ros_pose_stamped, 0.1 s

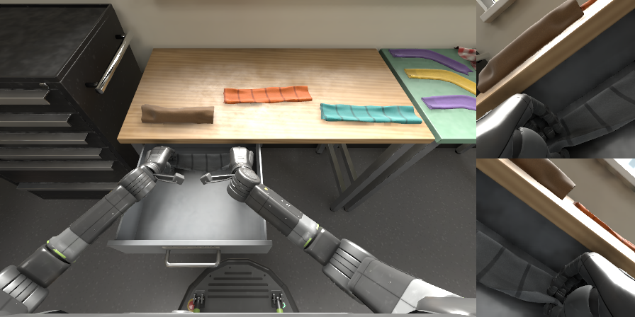R 512 12 670, 31 6 -95, 95 -1 31, 10, tips 15 34 124, 21 59 125, 4 60 125, -12 59 122, -28 61 109. L 513 240 671, 31 -5 -95, -95 0 -31, 23, tips 15 -28 124, 21 -66 125, 4 -66 125, -13 -66 122, -27 -67 110. Base. Head 0 52. Camera 106 2 1323, 55 0 -83, 0 -100 0
right_pose: {position: {x: 0.5124, y: 0.0118, z: 0.6697}, orientation: {x: 0.698, y: 0.698, z: 0.131, w: 0.091}}
right_gripper: {position: 0.0101}
right_thumb: {thumb_x: 0.0150, thumb_y: 0.0342, thumb_z: 0.1241}
right_index: {index_x: 0.0209, index_y: 0.0590, index_z: 0.1251}
right_middle: {middle_x: 0.0042, middle_y: 0.0597, middle_z: 0.1253}
right_ring: {ring_x: -0.0125, ring_y: 0.0587, ring_z: 0.1217}
right_little: {little_x: -0.0279, little_y: 0.0607, little_z: 0.1090}
left_pose: {position: {x: 0.5126, y: 0.2403, z: 0.6709}, orientation: {x: -0.694, y: 0.702, z: -0.129, w: 0.094}}
left_gripper: {position: 0.0229}
left_thumb: {thumb_x: 0.0149, thumb_y: -0.0279, thumb_z: 0.1243}
left_index: {index_x: 0.0210, index_y: -0.0656, index_z: 0.1252}
left_middle: {middle_x: 0.0036, middle_y: -0.0661, middle_z: 0.1254}
left_ring: {ring_x: -0.0127, ring_y: -0.0659, ring_z: 0.1220}
left_little: {little_x: -0.0272, little_y: -0.0672, little_z: 0.1096}
base: {forward: 0.0000, left: 0.0000, turn_left: 0.000}
head: {pan: 0.000, tilt: 0.907}

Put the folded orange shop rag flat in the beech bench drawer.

right_pose: {position: {x: 0.5086, y: 0.0115, z: 0.6699}, orientation: {x: 0.698, y: 0.699, z: 0.128, w: 0.089}}
right_gripper: {position: 0.0162}
right_thumb: {thumb_x: 0.0150, thumb_y: 0.0312, thumb_z: 0.1241}
right_index: {index_x: 0.0209, index_y: 0.0620, index_z: 0.1251}
right_middle: {middle_x: 0.0042, middle_y: 0.0617, middle_z: 0.1253}
right_ring: {ring_x: -0.0125, ring_y: 0.0627, ring_z: 0.1217}
right_little: {little_x: -0.0280, little_y: 0.0647, little_z: 0.1090}
left_pose: {position: {x: 0.5097, y: 0.2409, z: 0.6718}, orientation: {x: -0.695, y: 0.702, z: -0.126, w: 0.090}}
left_gripper: {position: 0.0286}
left_thumb: {thumb_x: 0.0148, thumb_y: -0.0259, thumb_z: 0.1243}
left_index: {index_x: 0.0210, index_y: -0.0676, index_z: 0.1252}
left_middle: {middle_x: 0.0036, middle_y: -0.0681, middle_z: 0.1254}
left_ring: {ring_x: -0.0127, ring_y: -0.0679, ring_z: 0.1220}
left_little: {little_x: -0.0272, little_y: -0.0702, little_z: 0.1096}
head: {pan: -0.002, tilt: 0.906}
